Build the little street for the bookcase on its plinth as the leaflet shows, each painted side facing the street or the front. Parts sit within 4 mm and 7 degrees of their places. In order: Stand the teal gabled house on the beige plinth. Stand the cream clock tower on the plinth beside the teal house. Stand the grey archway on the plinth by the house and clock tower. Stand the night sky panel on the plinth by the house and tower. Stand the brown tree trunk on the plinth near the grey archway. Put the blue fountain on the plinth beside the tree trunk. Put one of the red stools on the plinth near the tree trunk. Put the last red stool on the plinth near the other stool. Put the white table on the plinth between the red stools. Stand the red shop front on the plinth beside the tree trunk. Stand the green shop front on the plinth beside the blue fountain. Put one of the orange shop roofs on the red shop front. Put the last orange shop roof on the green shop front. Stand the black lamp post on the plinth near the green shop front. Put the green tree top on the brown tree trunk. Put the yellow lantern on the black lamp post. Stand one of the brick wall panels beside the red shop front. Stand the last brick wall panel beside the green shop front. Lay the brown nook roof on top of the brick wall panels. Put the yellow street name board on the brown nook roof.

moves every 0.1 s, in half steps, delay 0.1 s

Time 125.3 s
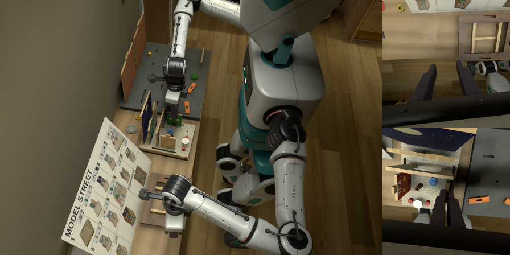C555 R500782462500600500520500598005e511695534 L502766341500600500503500600045e571706312

R500508500
R500506500
hold
hold
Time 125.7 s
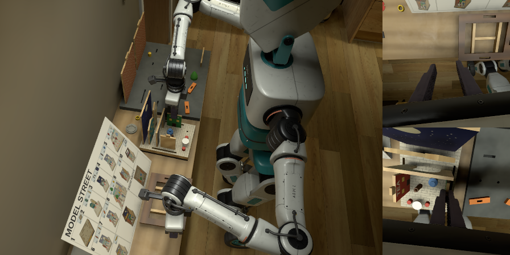C555 R500783462500600500520500598005e511696533 L502766341500600500503500600045e571706312

hold
R500502500500500500510
R500500500500500500509
hold
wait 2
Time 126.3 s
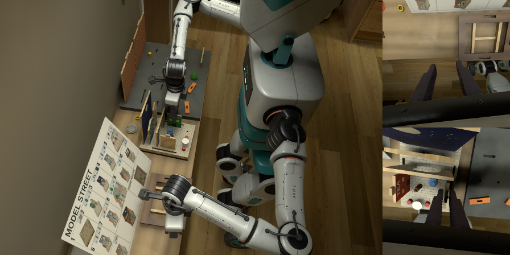C555 R500783462500600500520500598014e511696533 L502766341500600500503500600045e571706312

hold
R500482500e503482502
R500460503
R504442508500496500500
R506440516500488500503
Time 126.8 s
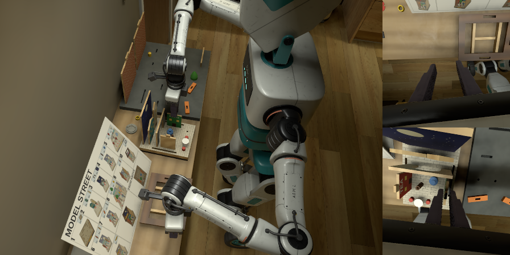C555 R500778462500600500520500598014e512693534 L502766341500600500503500600045e571706312

R508468533500478500500
R515502548500468500505
R517522554500464500500
R519524556501464498508
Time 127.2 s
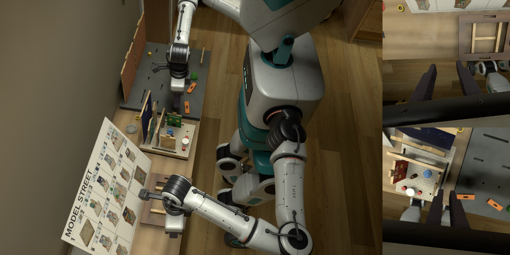C555 R503773470500600499501501600017e515691542 L502766341500600500503500600045e571706312

R519524553503462500500e523506546
R519526553502462501500
R517524554500464500500
R519524556501464498505
